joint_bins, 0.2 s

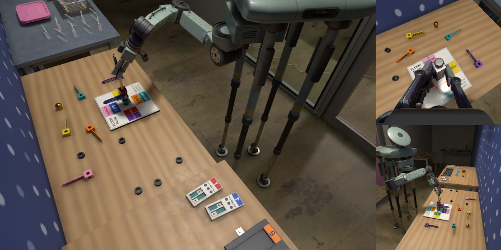R joints 64 94 -69 130 73 -91 69, 712 -5 228, 58 -4 -82, -7 -100 0, 28. Torso joints 603. Base. Camera 485 966 944, -6 -65 -76, -100 9 0

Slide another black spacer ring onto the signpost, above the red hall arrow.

131 118 109 135 108 135 133 40 128 128 128 128
